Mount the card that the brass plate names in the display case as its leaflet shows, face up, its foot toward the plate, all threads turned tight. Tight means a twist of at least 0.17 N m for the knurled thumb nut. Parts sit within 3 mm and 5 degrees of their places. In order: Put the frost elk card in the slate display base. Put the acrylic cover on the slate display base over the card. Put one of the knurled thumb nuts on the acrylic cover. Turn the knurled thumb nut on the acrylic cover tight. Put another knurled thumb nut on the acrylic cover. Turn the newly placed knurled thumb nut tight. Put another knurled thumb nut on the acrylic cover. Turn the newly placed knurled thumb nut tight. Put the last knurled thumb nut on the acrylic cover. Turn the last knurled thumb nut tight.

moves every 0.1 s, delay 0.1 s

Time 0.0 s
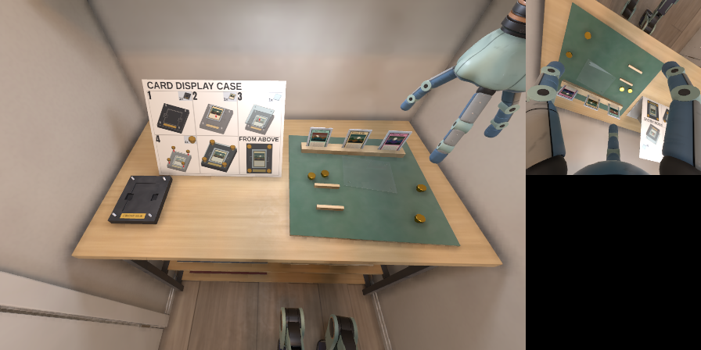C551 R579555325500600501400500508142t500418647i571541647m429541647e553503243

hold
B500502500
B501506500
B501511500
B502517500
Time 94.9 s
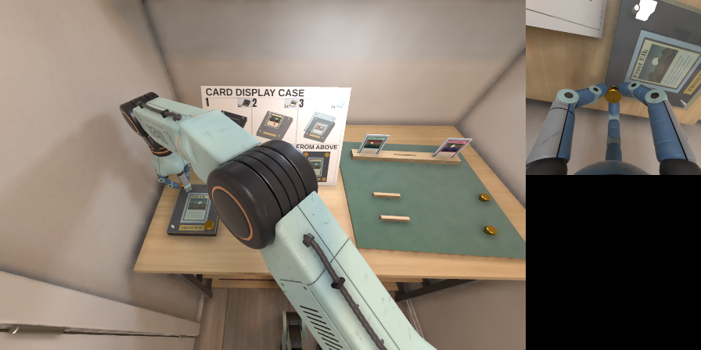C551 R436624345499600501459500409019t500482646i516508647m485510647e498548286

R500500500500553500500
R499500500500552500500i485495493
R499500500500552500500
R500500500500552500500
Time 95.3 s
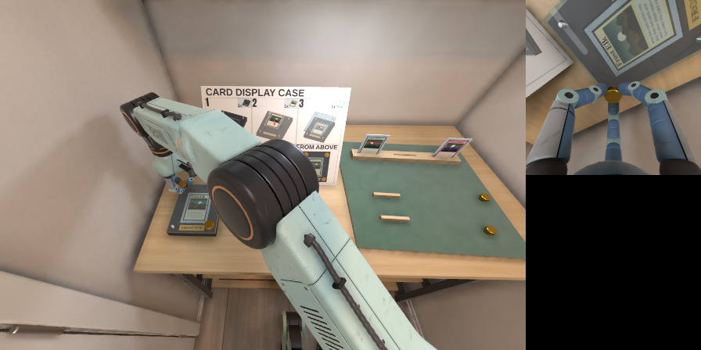C551 R436624345499600501406499466019t500482647i516508647m485509647e499547286

R500500500500552500500
R500500500500553500500
R500500500500552500500
R500500500500553500500
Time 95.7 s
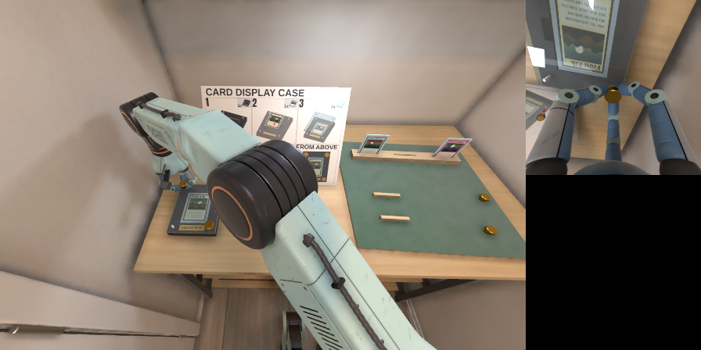C551 R436624345500600501410499544019t500482647i515508647m485509647e498547286

R500500500500553500500
R500500500500553501500
R500500499500549501500
R500500499500530500500
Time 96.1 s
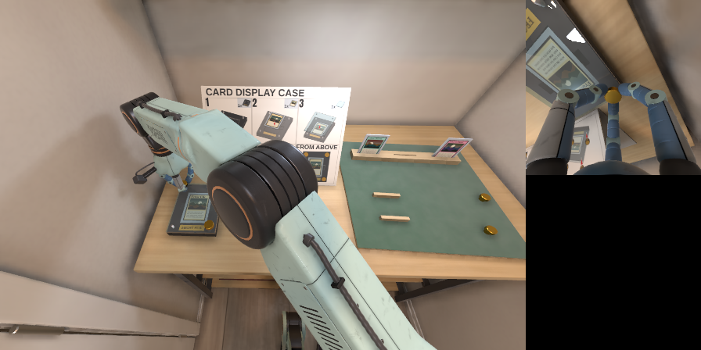C551 R436624345499600501469499595019t500482647i515508647m485509647e498548286

R499500500500511500500
hold
R500500500500500500500
Rt500507497i489496495m510492494
R500500500500498500500t500502499i496499498m504497498
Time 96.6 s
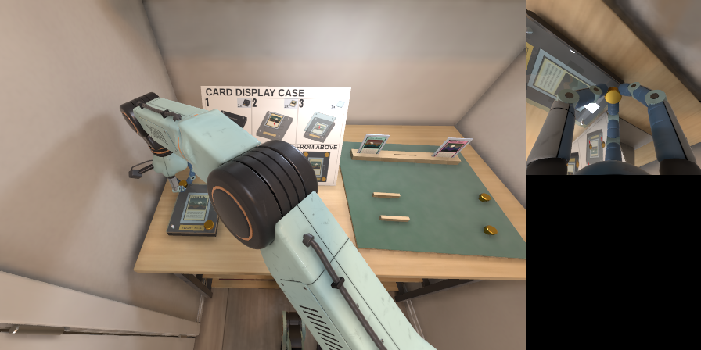C551 R436624345499600500486499599019t500482647i515509647m484509647e498548286

R500500500500493500500t500499500i501500500m499501500
R500500500500476500500t500497500i503501500m498502500
R501500500500458500500t500495500i504502500m496503500
R501500500500449500500t500495499i505503499m495503499
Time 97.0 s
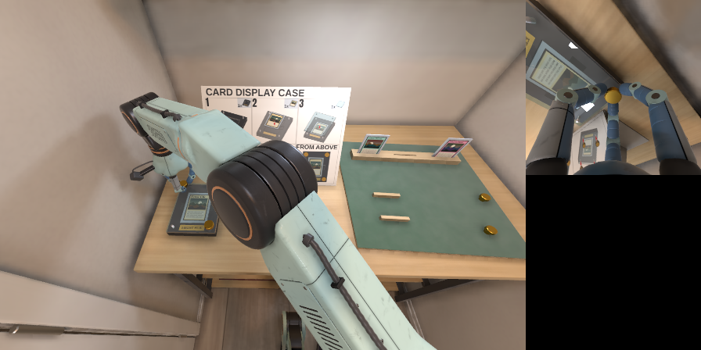C551 R436624345500600501469499595023t500480647i516510647m482510648e498548286

R501500500500447500500t500497500i503502500m497502499
R500500500500448500500m499500499
R500500500500448500500t500501500
R500500500500448500500t500501500
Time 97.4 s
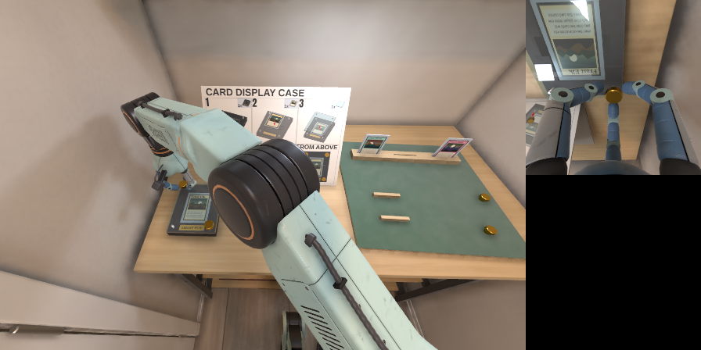C551 R436624345499600501411499545032t500476647i520512647m479512647e499547286

R500500501500448499500
R500500501500448499500
R500500500500447500500m501500500
R500500499500447500500
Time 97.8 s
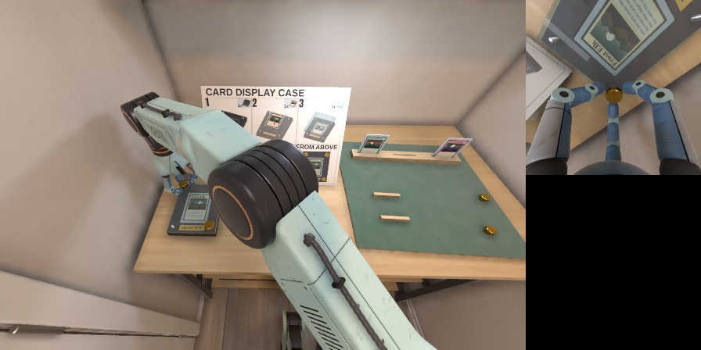C551 R436624345499600501405500468031t500477646i521512647m479512646e499547286

R500500500500448500500
R500500500500448500500
R500500500500447500500
R500500500500447500500
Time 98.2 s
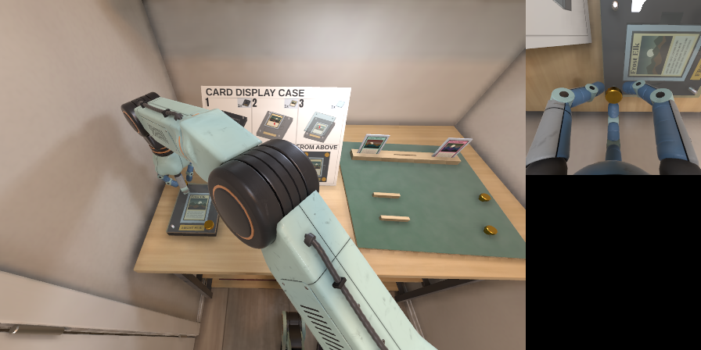C551 R436624345499600500458500409031t500477647i521512647m480512646e499547286

R500500500500448500500
R500500500500448500500
R500500500500451500500
R500500500500470500500
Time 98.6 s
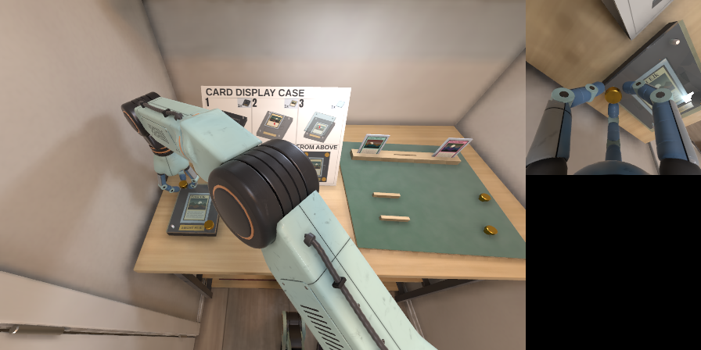C551 R436624345499600500537501407031t500477647i521512647m480512646e499547286

R500500500500489500500
hold
hold
R500500500500502500500t500506500i495497500m505497500
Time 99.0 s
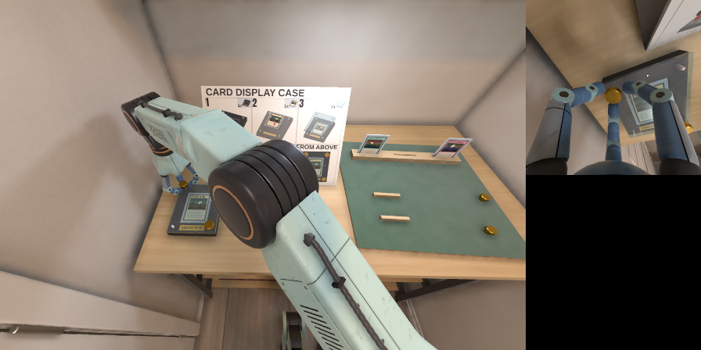C551 R436624345499600500560501420031t500477647i521512647m480512646e499548286

R500500500500507500500t500510500m509495500
R500500500501525500500t500505500i495497500m504497500
R499500499501543500500t500499500i495497500m500500499
R500500499500551500500t500504498i496498498m503497498
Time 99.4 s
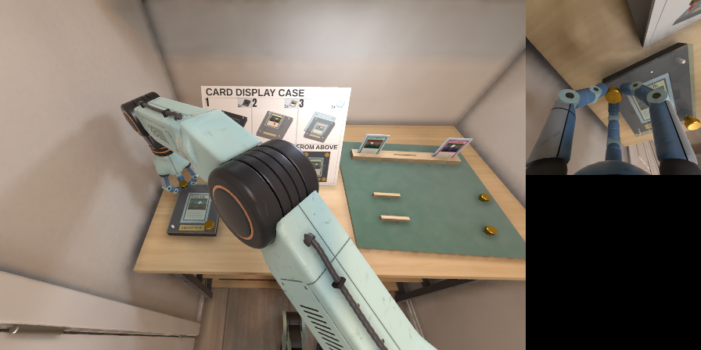C551 R436624345499600501545501411022t500482647i517510647m484510647e499547286

R500500500500553500500t500509497i492496496m508494496
R499500500500553500500t500513495i488495493m512492494
R499500500500552500500t500512495i487494493m513490494
R499500499500553500500
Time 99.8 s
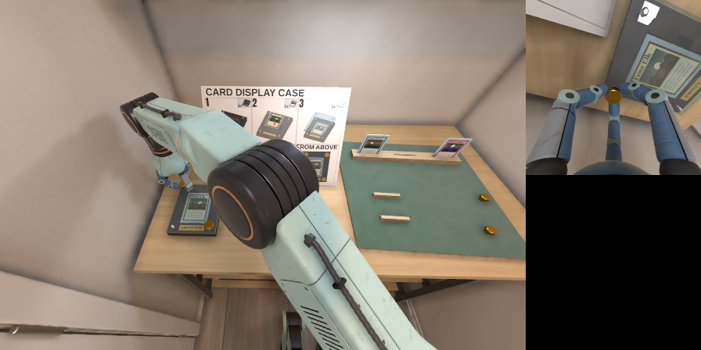C551 R436624345499600501468501405020t500482647i516508647m485510646e498547286

R500500499500553500500i486494493
R500500500500553500500m511490494
R500500500500553500500
R500500500500552500500
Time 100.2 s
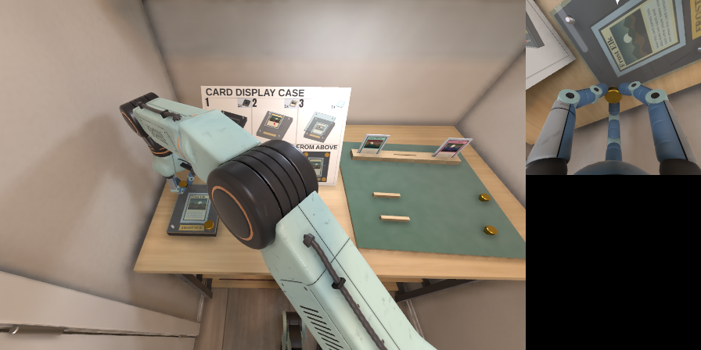C551 R436625345500600501409500458019t500482647i516508647m485510647e498547286

R499500500500552501500
R499500500500552501500
R500500500500553500500i487495494
R500500500500553500500
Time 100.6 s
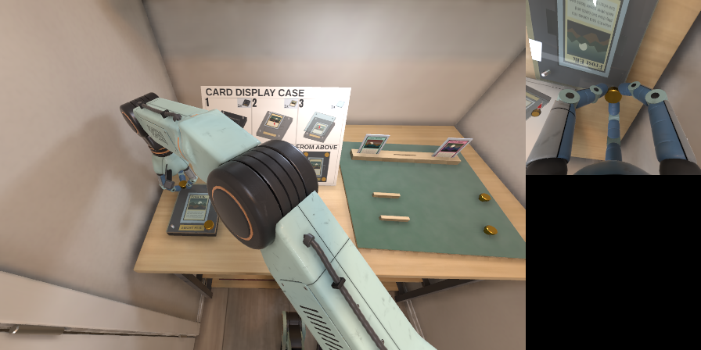C551 R436625345499600501406499535019t500482647i516508647m485510647e498548286

R500500500500553501500
R500500500500552501500
R500500500500549500500m511489493
R500500500500531500500
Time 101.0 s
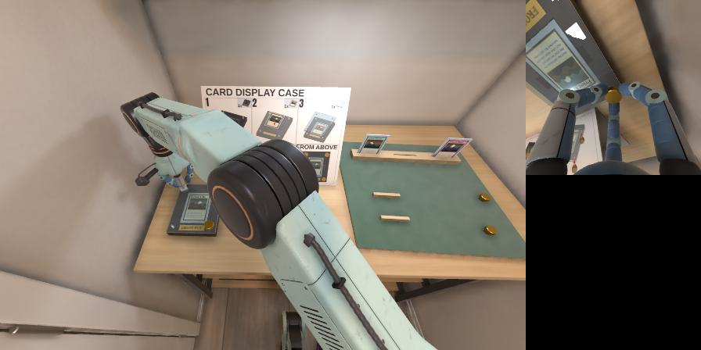C551 R436625345499600501461499592019t500482647i516508647m485510647e498547286

hold
Rt500510495i488496494m509490494
R500500500500500500500t500509497i490498496m507491496
hold
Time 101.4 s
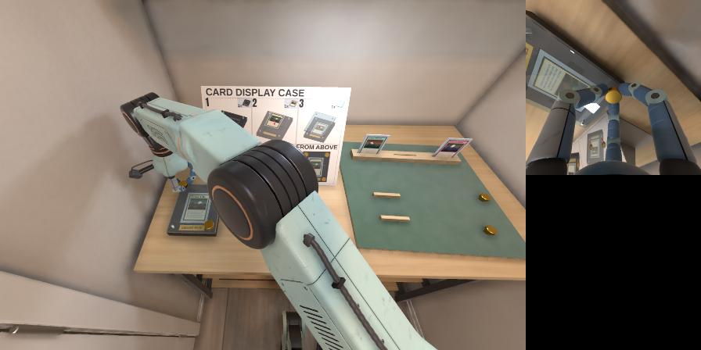C551 R436625345499600500487499599019t500482647i516509647m485510647e498547286

Rt500506498i493498497m506493497
R500501500500498500500t500502499i498499499m503498499
R500501500500493500500t500499500i501500500m500501500
R501500500500476500500t500497500i503501500m498502500
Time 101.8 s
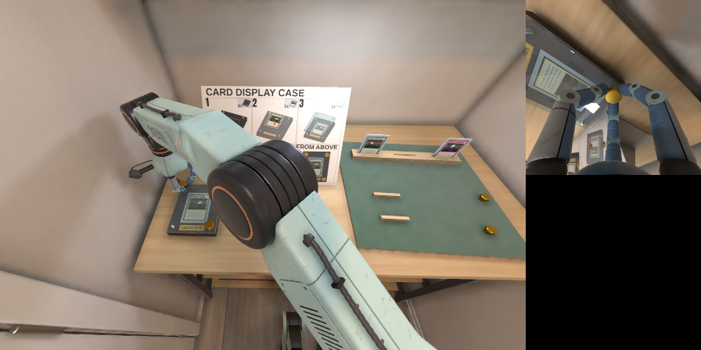C551 R436625345499600500486499599020t500482647i515510647m484509647e498548286

R501500501500458500500t500495499i505502499m496503499
R500500501500449500500t500495499m496503499
R500500500500448500500i503501500m497501500
R500500500499447500500t500499500i501500500m499500500
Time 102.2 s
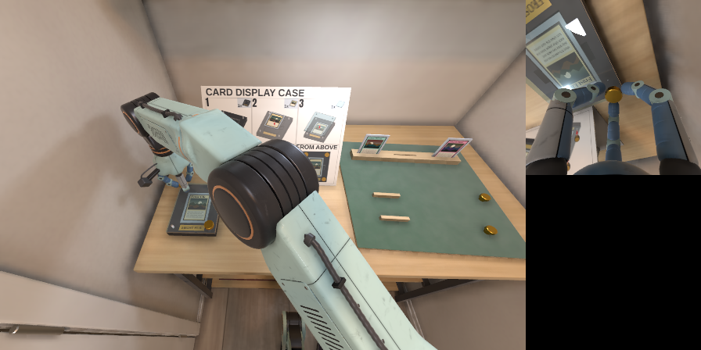C551 R436625345499600501436499577029t500477647i520511646m481512646e499547286

R500500500499447500500
R500500500500447500500
R500500500501448500500
R500500500500448500500
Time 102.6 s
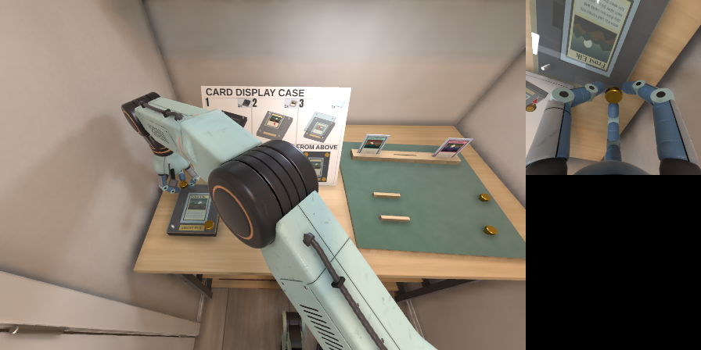C551 R436625345499600500400499506031t500476647i521512646m479512647e499548286

R500500500500448499500
R500500500500447499500
R500500500500448500500
R500500500500448500500
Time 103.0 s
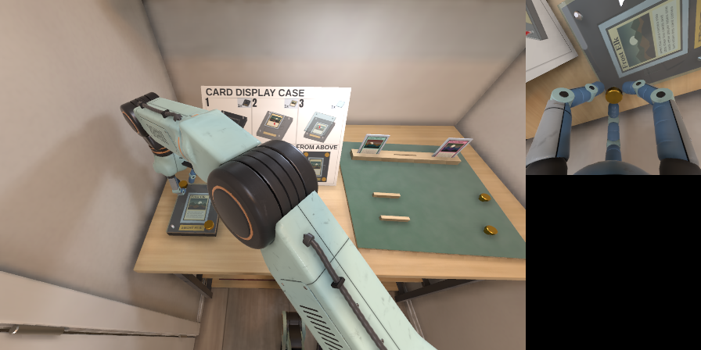C551 R436625345500600500426500433031t500476647i521512646m480512647e498548286

R500500500500447500500
R500500500500447500500
R500499500500447500500
R500499500500448500500
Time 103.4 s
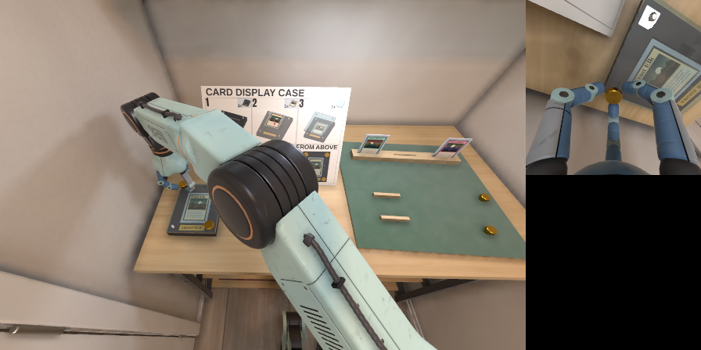C551 R436625345500600501497501400031t500476647i521512646m480512647e499547286

R500500500500451500500
R500500500500469500500
R500500500
R500500500500499500500
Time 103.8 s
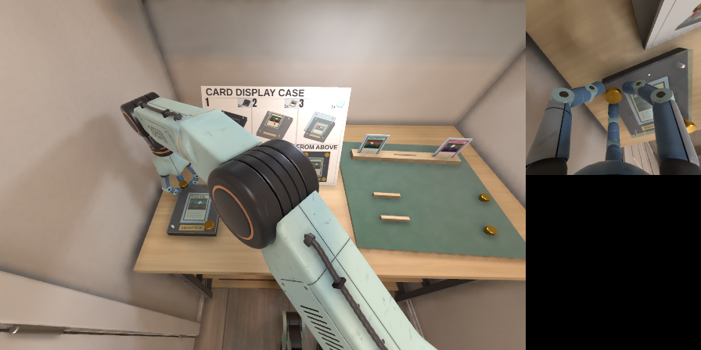C551 R436624345499600501559501419031t500476647i521512646m480512647e499547286

hold
Rt500506500i495498500m505497500
R500500500500502500500t500503500i499500500m502499500
R500500500500507500500t500505498i494497498m506496498
R499500499500524500500t500505500i496498500m504497500
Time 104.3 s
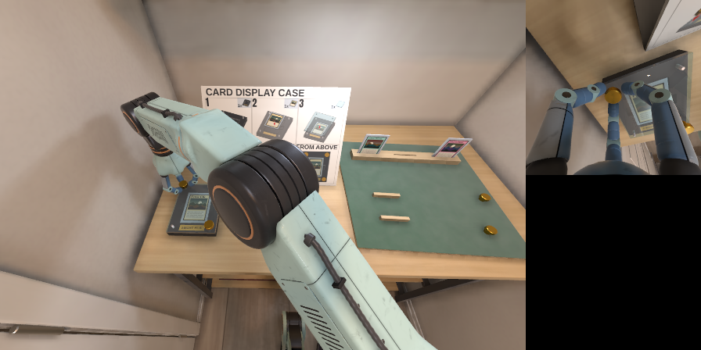C551 R436624345499600501559501419025t500480647i518511646m482511647e499547286

R499500499500543500500m501499500
R500500500500551500500t500500499i501500500
R500501500500552500500t500503497i494497497m505496497
R500501499500553500500t500507496i489495494m511493494
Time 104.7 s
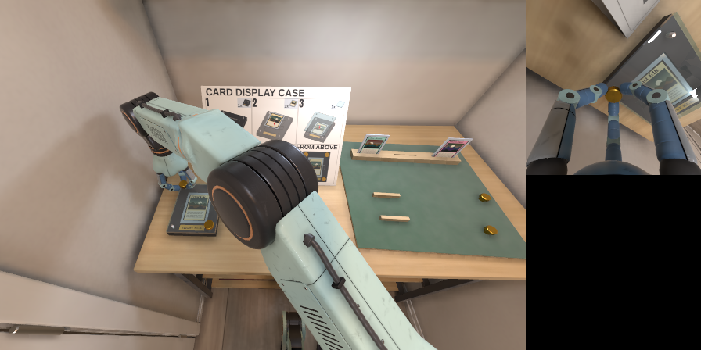C551 R436624345499600501509501400022t500481647i517509647m483510647e498547286

R500500499500552500500t500509496i488495494m512493494
R500500500500553500500
R500499500500553500500m510494494
R500499500500552500500
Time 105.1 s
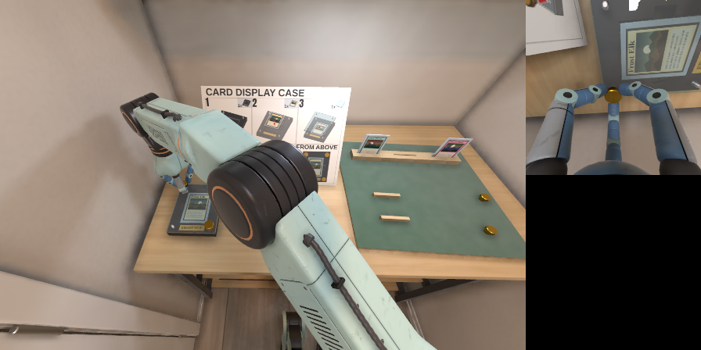C551 R436625345500600500434500425020t500482646i516508645m485509646e498548286

R500500500500552500500m510493495
R500499500500553501500
R500499500500553501500
R500500500500553500500
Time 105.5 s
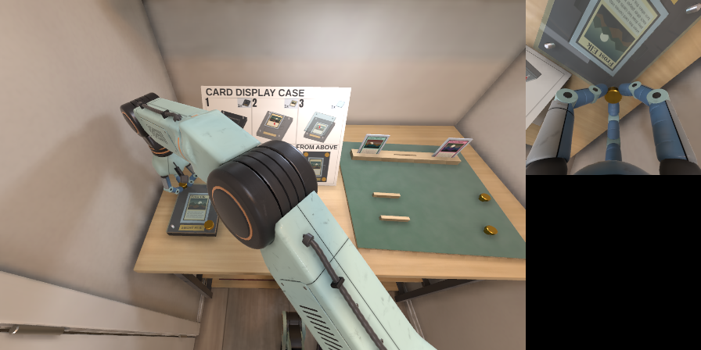C551 R436625345499600500400499495020t500482646i516508645m485509646e498548286

R499500500500553500500
R500499499500552500500
R500499500500552500500
R500500500500553500500
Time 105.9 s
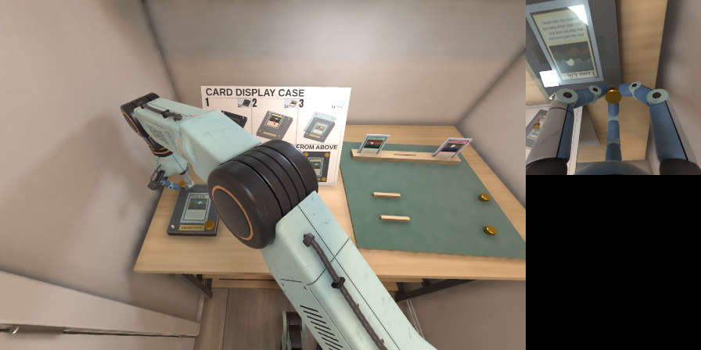C551 R436625345499600500427499569020t500482646i516508645m484510646e498547286

R500500500500549500500
R500500500500530500500
R500500500500511500500
Rt500506497i491498496m508493495
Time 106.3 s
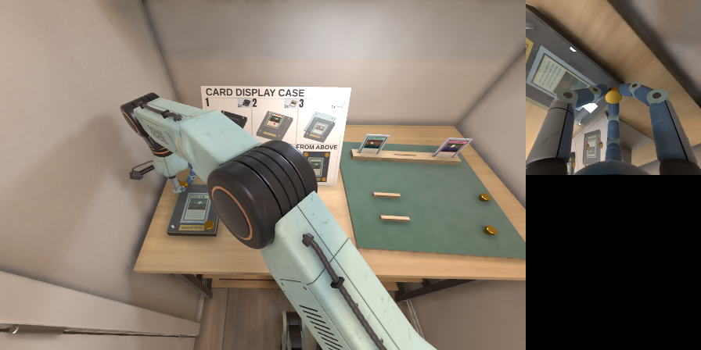C551 R436625345500600500485500599020t500482646i515509645m484510646e498548286

Rt500504498i493499497m506494496
Rt500503499i495499498m505496497
R500499500500498500500t500501499i498499499m502499499
R500499500501493500500t500499500i501500500m500501500
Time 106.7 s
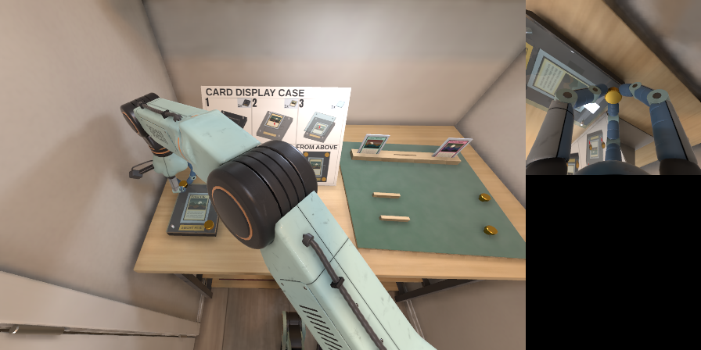C551 R436625345499600500486500599020t500482646i515509645m484509646e498548286

R500500500501475500500t500497500i503501500m498502500
R501500500500457500500t500498500
R501500501499450500500
R500500501500448500500m498501500
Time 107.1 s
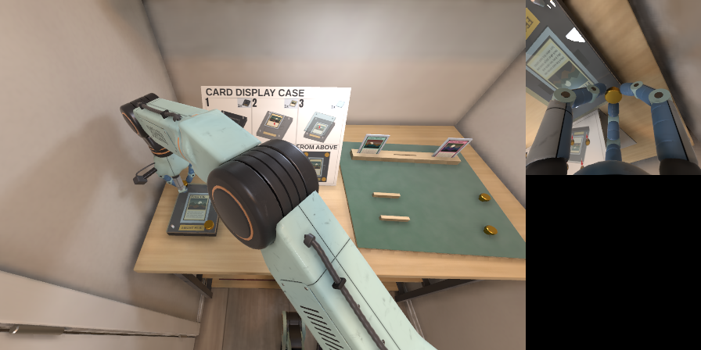C551 R436625345499600501452499588025t500479646i518510646m482511646e499547286

R500500500500447500500t500499500
R500500500500447500500i501501501
R500500500500447500500t500498501
R500500500500448500500i501501501
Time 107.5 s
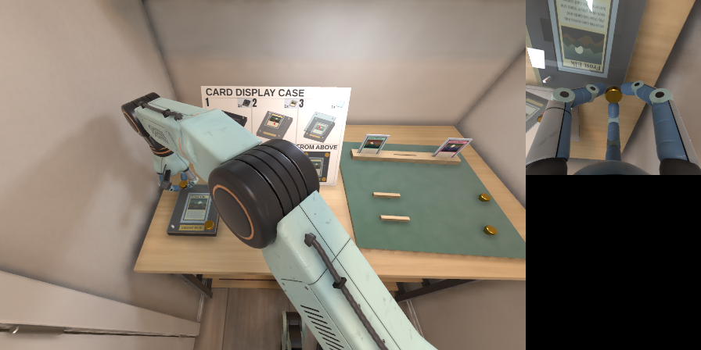C551 R436625345499600501403499526028t500478646i519510646m481512646e499547286

R500500500500448499500i501501500
R500500500500447499500
R500500500500447500500
R500500500500448500500
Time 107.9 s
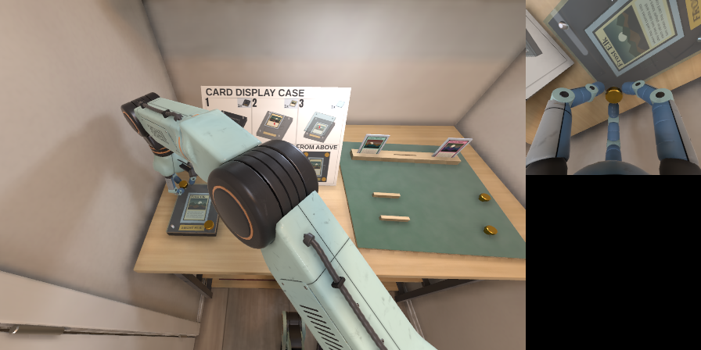C551 R436625345499600500414500448030t500477647i520512646m480512646e499548286

R500500500500448500500
R500500500500447500500
R500500500500447500500
R500500500500448499500
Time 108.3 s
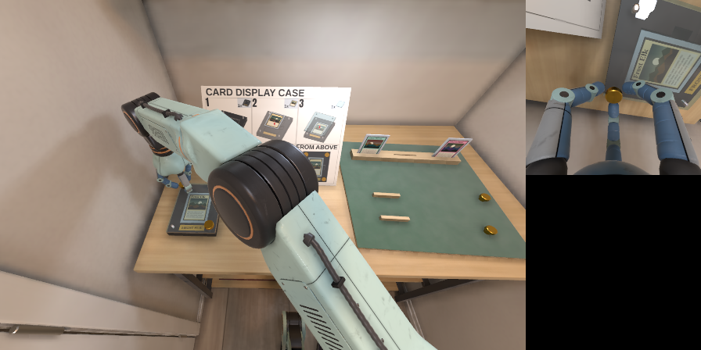C551 R436625345499600500477500403030t500477647i520512646m480512646e499548286

R500500500500448499500
R500500500500451500500
R500500500500470500500
R500500500500490500500
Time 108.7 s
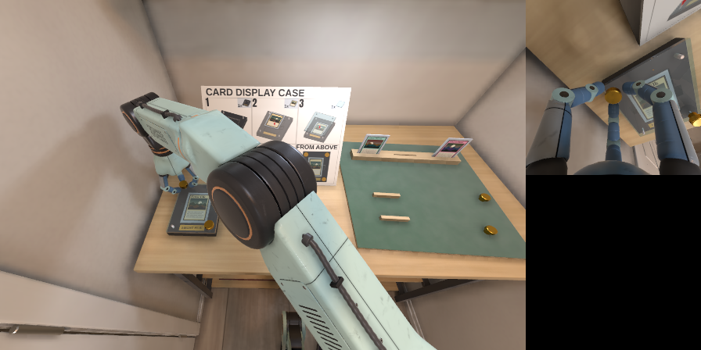C551 R436625345500600500553500415030t500477647i520512646m480512646e498548286

hold
hold
R500500500500502500500t500506500i496497500m504497500
R500500499500507501500t500503500i499499500m501499500
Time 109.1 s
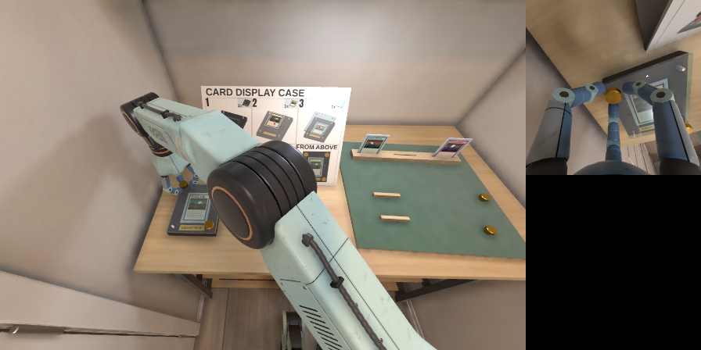C551 R436625345500600500561500420030t500477647i520512646m480512646e498548286

R500500499500525501500t500505498i494497498m505497498
R500500499500543500500t500505500i496498500m504498500
R499500500500551500500t500500501m503498501
R499500500500553500500t500501500i499500500m500499500
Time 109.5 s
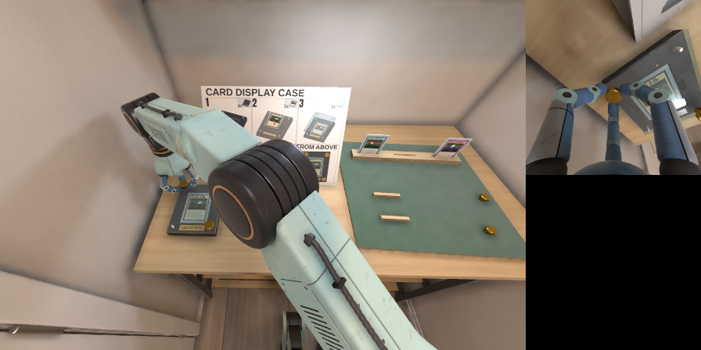C551 R436625345499600500528501404022t500481646i516510646m484510646e499547286

R500501499500553500500t500504497i494497497m504497497
R500500499501552500500t500509495i490495494m508494494
R500500500500553500500t500510495i489494494m509494494
R500499500500553500500t500509496i490495495m509494495
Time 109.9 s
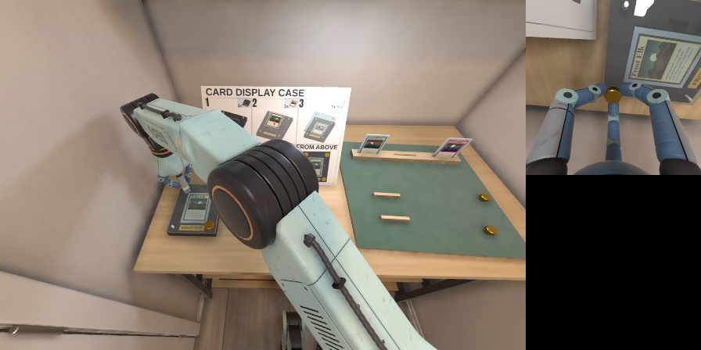C551 R436625345499600501450501413021t500481646i516509646m485509645e499547285

R500499500500553500500
R500499499500552500500
R500499499500553500500
R500499499500553500500
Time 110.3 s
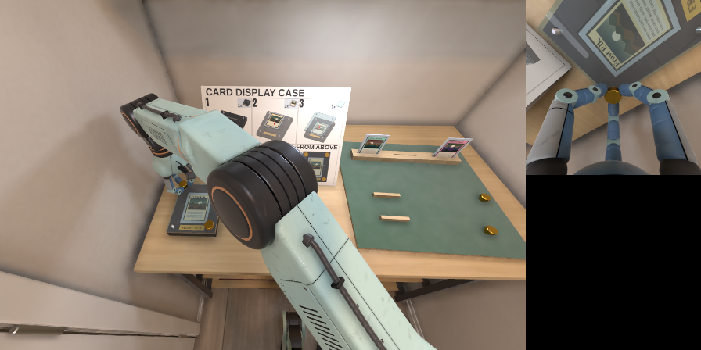C551 R436625345500600501403500475020t500482646i515509645m485509645e498548286

R500499499501553500500
R500499500501553500500
R500499499500553501500
R500499499500552501500
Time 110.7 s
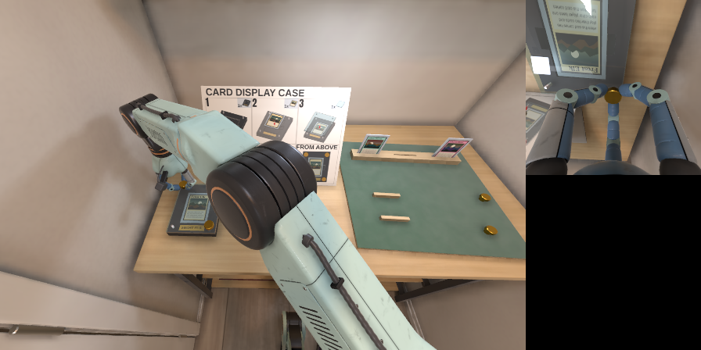C551 R436625345500600501416500554020t500482646i515509645m485509645e498548286

R500499499500553500500
R500499499500548500500i491493495
R500499499500531500500
hold
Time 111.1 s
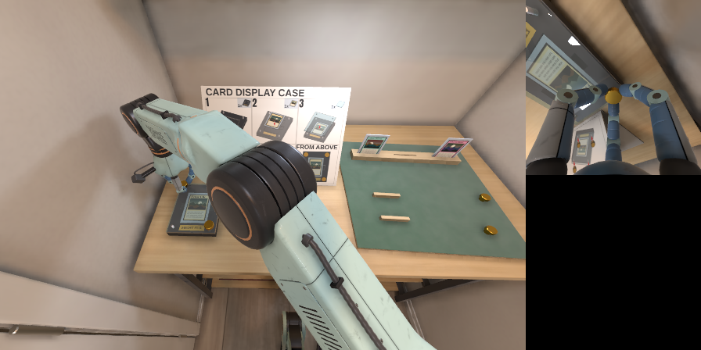C551 R436625345500600500477500597020t500482646i515510645m485510645e498548286

hold
hold
R500499500500498501500t500504499i495496498m504497498
R500499500500493501500t500499500i499500500m501500500
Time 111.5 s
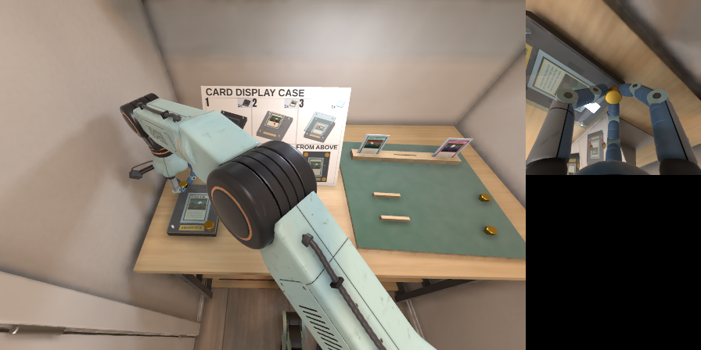C551 R436625345500600500487500599020t500482646i515509645m485510645e498548286

R500499500500475500500t500498500i502501500m498501500
R500500500500456500500t500498500i502501500m498502500
R501500500500448500500
R501500500500448500500
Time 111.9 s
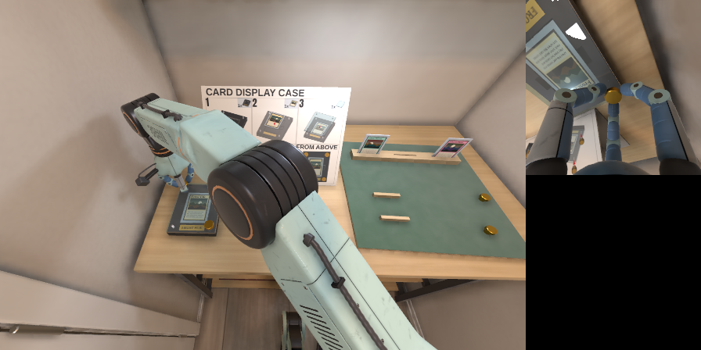C551 R436625345499600500444499583025t500480646i517511646m482511646e498548286

R501500500500447500500m500499500
R500500500500447500500m500499500
R500500500500447500500
R500500500500447500500
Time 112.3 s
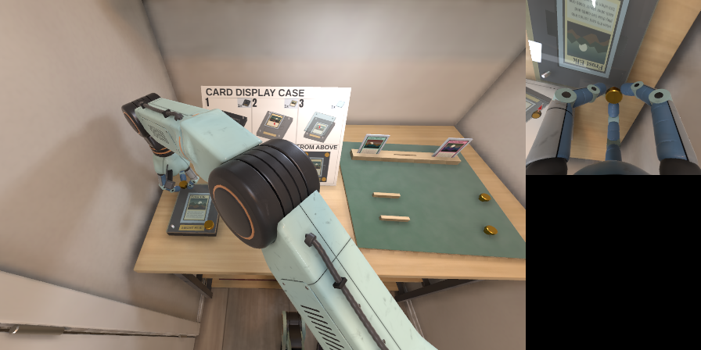C551 R436625345499600500401499517025t500480646i518511646m482511646e499547286

R500500500500448500500t500499500i501500500
R500500500500448499500
R500500500500447499500
R500500500500447500500
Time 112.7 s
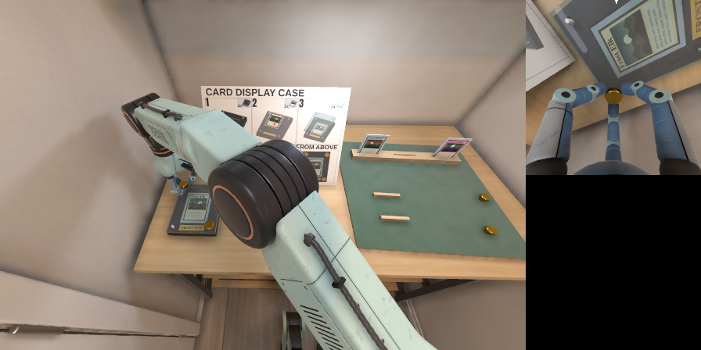C551 R436625345500600500420500441026t500479646i518511646m482511646e499547286

R500500500500447500500
R500499500500447500500
R500499500500447500500m500501500
R500500500500448500500
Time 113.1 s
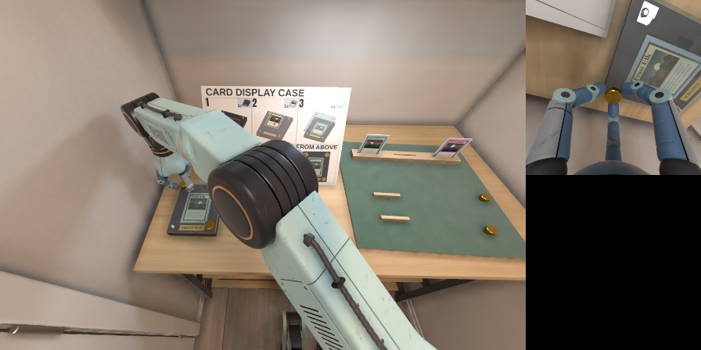C551 R436625345500600500488500401026t500479646i518511646m482511646e499548286

R500500500500448500500t500499500
R500500500500452500500i501501500m499500500
R500500500500470500500t500499500
Rt500499500m498500500
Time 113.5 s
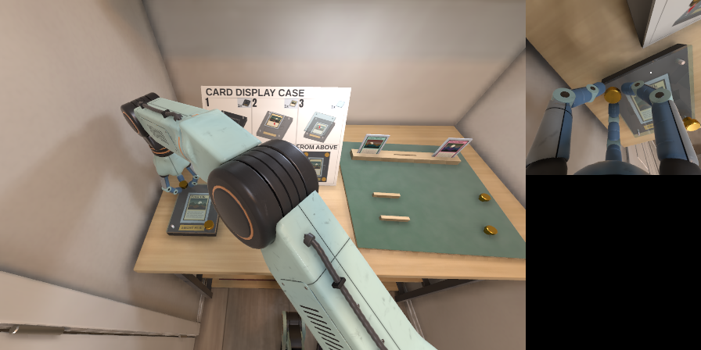C551 R436625345500600500557501418028t500478646i519511646m482511646e499547286

Ri501500500m498500500
Rm499500501
Rt500505501i496497501m504498501
R500500500500502500500t500503500i498499500m501499500
R500500500500507500500t500510496i488493495m511494495
